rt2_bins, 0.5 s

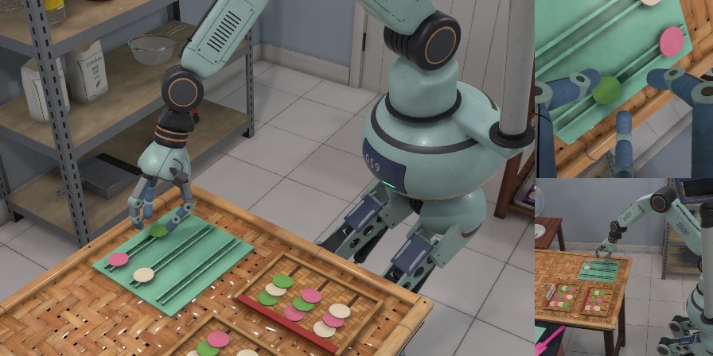R 597 11 66, 38 13 -92, 72 -66 20, 51, tips 0 -34 146, 29 17 146, -29 17 147. Base. Camera 929 944 853, -43 -69 -58, -85 53 0

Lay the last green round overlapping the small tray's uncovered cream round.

0 129 128 110 128 128 128 163 128 128 128 128 128 128 128 128 128 128 128 128
